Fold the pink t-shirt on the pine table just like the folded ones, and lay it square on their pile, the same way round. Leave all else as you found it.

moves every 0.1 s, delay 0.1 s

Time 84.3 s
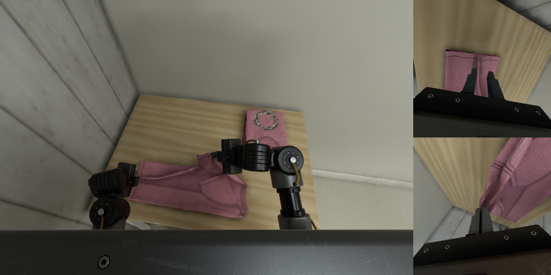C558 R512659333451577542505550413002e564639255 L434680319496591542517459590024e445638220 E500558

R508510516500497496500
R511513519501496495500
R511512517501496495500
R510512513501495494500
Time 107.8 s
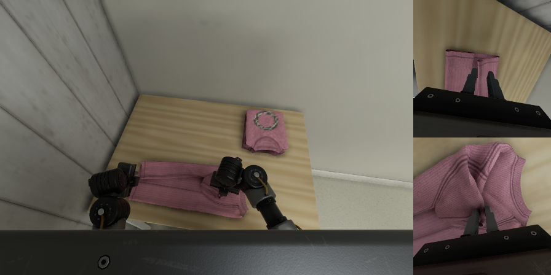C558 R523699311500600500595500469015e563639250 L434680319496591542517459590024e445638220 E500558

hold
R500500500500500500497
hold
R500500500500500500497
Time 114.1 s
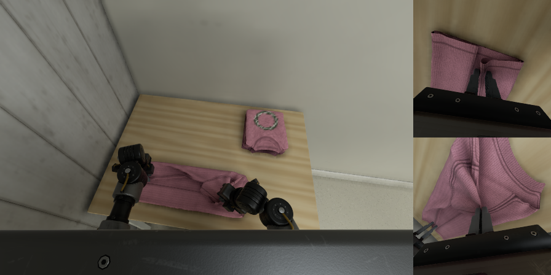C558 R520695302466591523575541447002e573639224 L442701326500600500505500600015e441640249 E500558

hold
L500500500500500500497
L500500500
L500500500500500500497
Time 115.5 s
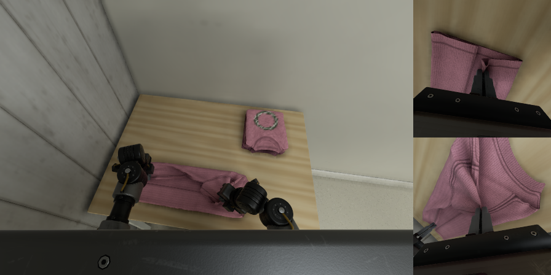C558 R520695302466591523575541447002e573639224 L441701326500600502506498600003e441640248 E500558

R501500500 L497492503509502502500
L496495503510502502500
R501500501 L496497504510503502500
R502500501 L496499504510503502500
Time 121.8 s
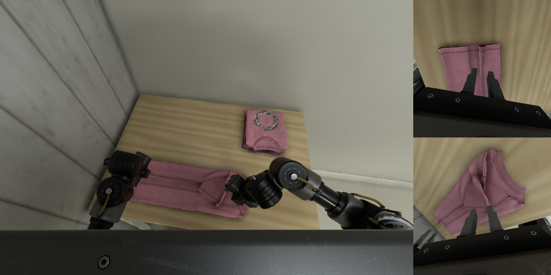C558 R527678305470592525575539447024e607628269 L443680324493596527541478588024e426639235 E500558

R500500507502499499500 L505500501501505500500
R499500512503498499500 L508499502501509501500
R500500515503498498500e500498508 L510499502501512501500
R499500517504497498500e500497509 L511499503502513501500
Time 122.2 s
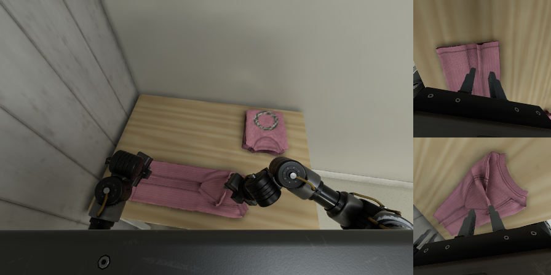C558 R527678306470592526576539449030e607628269 L444680324494596528545477586030e429640234 E500558

R499501518504497498500 L512500503502513501500
R499501517504497498500 L512499504502513502500
R498500518505497498500 L512499504502514502500
R498500518505497498500 L512500503502514502500
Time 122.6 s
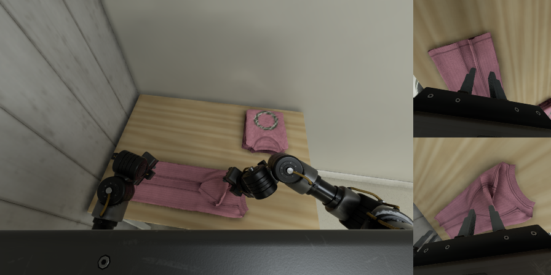C558 R526678314472591531580540455030e606627273 L449680326498595532563476574030e431640234 E500558

R498500518505497498500 L514500503502515501500
R498500519505497498500 L514499504502515501500
R498500520506497498500 L515499504502516502500
R498500520506497498500 L515499504502516502500
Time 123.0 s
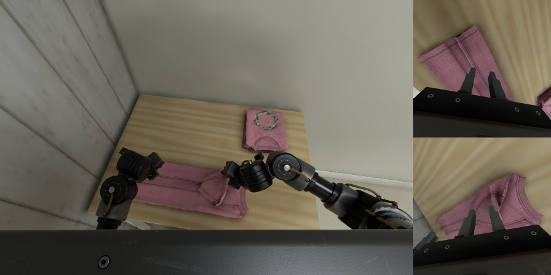C558 R525678322473589536583540461030e606626275 L455680327503594534577476559030e435640235 E500558

R497500519505497497500 L514500504502516502500
R496500519505497497500e500494513 L514500504503517502500
R496500519506496498500 L515500504503517502500
R496501519505497498500 L516500504502517501500
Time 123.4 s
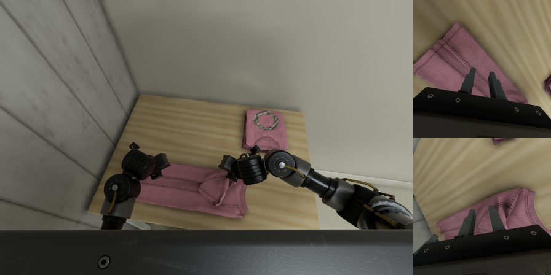C558 R524679330475588541586540468030e605624279 L461680329508593536590477538030e439640236 E500558

R496501519502499497500 L516500504502517502500
R495501519499502496500 L516499504502517502500
R495501519496505495500 L514500504502517502500
R494501518494507494500 L514501504502517501500
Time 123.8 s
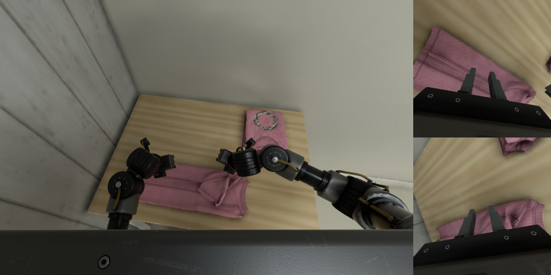C558 R522679338478587544588537471030e601623284 L467680331515592536597479514030e446640238 E500558

R494501518493508494500 L515501504503517502500
R494501518492508494500e458501515 L515500504503517502500e507499511
R495501517492508494500 L514500504502516502500e509499512
R494501517493507494500 L514501504502516502500
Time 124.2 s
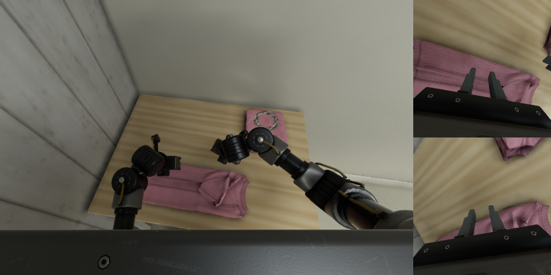C558 R520680346489592537587527459030e585625289 L473680333521591535598482489030e451640241 E500558

R493501516493507495500e461496511 L515502504502516502500
R493501515493507495500e463494510 L514501503502516502500
R493501513493507495500 L514501503502515501500
R494501513494507495500 L513501504502514501500e504498515
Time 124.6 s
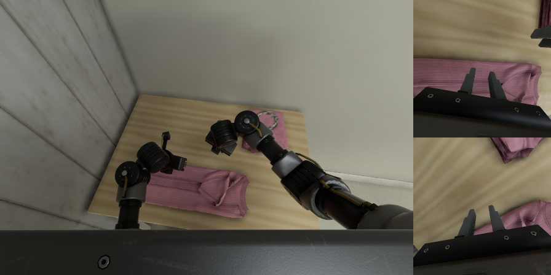C558 R517680352499596528584515448030e570623294 L479680334526591532593485466030e455639245 E500558

R494501513494506495500 L512501503501514502500e499498517
R493501513494506495500 L512501503501514502500e499498516
R493501513494506496500 L512501503502513501500e501498513
R494501511495506496500 L511502503502512501500e502499511
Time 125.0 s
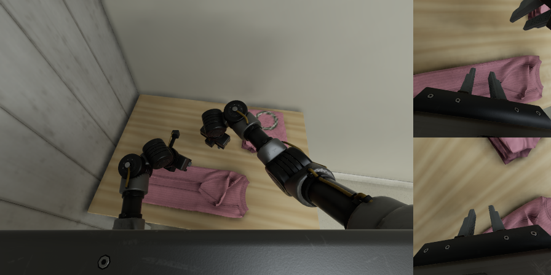C558 R515681357507598519580506440030e559616301 L484681335530591529586488450030e455638252 E500558

R494500510495505496500 L510502502501511501500e502498511
R495500508496504497500 L509500502501510501500e501497510
R497500505 L505500502e500498506
Le500500502
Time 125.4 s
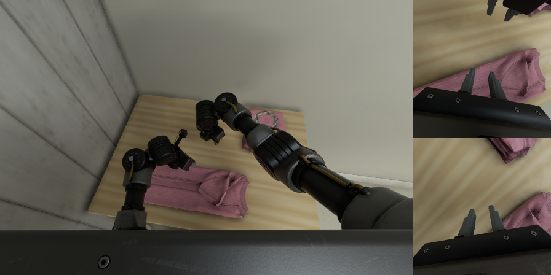C558 R512682362515598510575495434030e551608308 L489681337533591525575491435030e455638256 E500558

R500499500500500500500
hold
hold
hold
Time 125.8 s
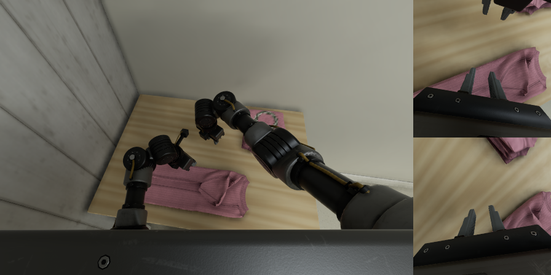C558 R512681363515598509574495433030e550607309 L489681337533591525574491433030e455637257 E500558

Le495501502
Le489501505
Le486500507
hold
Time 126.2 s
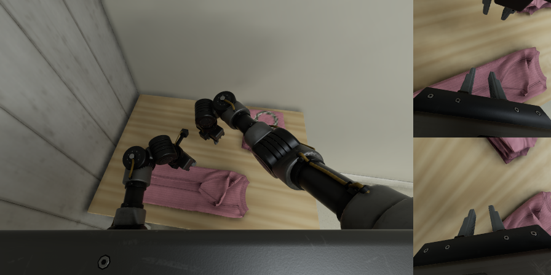C558 R512681363515598509574495433030e550607308 L489681337533591525574491434030e453637257 E500558

hold
hold
hold
B500500505
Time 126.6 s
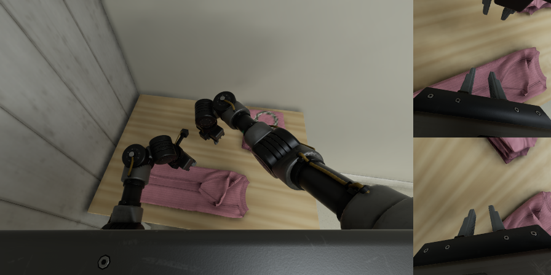C558 R512682363515598509574495433030e550607308 L489681337533591525574491433030e451638259 E500558

B500500515
B500500529
R498500499 L498500499 B500500543
B500500555
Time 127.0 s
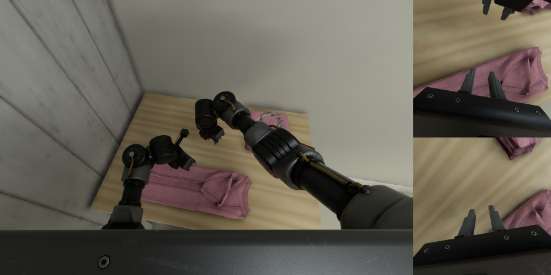C558 R512682363515598509574495433030e548607309 L489681337533591525574491433030e450638258 E500558

R498500500 B500500563
R499500500 B500500570
R499499500 B500500574
B500500575
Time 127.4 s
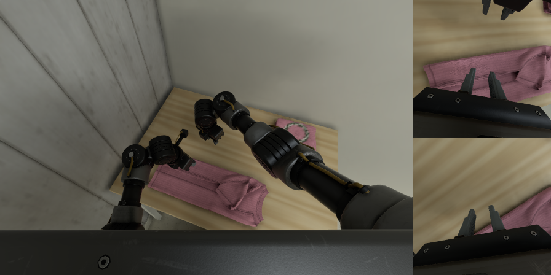C558 R512682363515598509574495433030e550607308 L489681337533591525574491433030e451638258 E500558

L499500500 B500500573
B500500569
B500500562
B500500553
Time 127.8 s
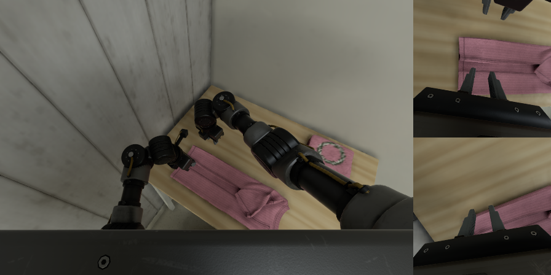C558 R512681363515598509574495433030e550606308 L489682337534591525574491433030e451638258 E500558

B500500542
R502500500 L502500500 B500500529
B500500515
R503501500 L502500500
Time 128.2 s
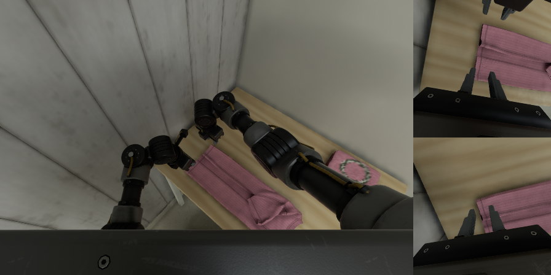C558 R512681363516598509574495433030e550606308 L489682337534591525574491433030e452638259 E500558

hold
R501500499
hold
hold
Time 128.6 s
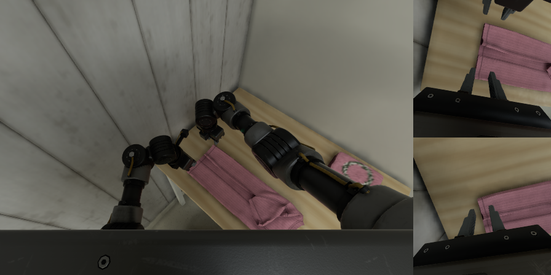C558 R512682363515598509574495433030e550607308 L489682337533591525574491433030e451638258 E500558

hold
hold
R500502500 L501501500
R500510499 L501510500
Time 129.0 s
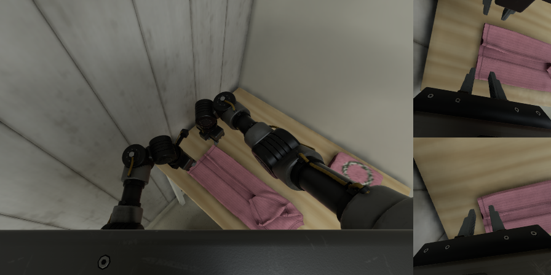C558 R512682362515598509574495433030e550607308 L489682337533591525574491433030e451638258 E500558

R499520499 L500520499
R499527499499499499500 L499526498
R498527499 L499526498
R498527499 L500527499500499500500
